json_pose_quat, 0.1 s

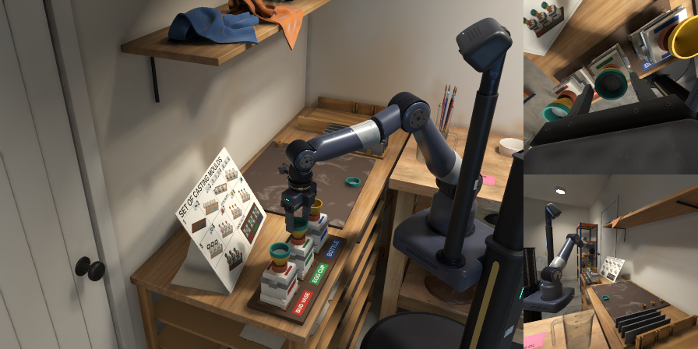R 205 551 185, 2 0 -100, 26 -96 0, 69. Base. Camera -743 1324 1050, 72 -49 -50, -57 -82 -1
{"arm": {"position": [0.205, 0.551, 0.185], "rotation": [0.001, 0.991, 0.132, 0.010], "gripper": 0.069}, "base": [0.000, 0.000, 0.000]}

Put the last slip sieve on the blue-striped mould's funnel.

{"arm": {"position": [0.204, 0.551, 0.186], "rotation": [0.000, 0.991, 0.132, 0.011], "gripper": 0.075}}
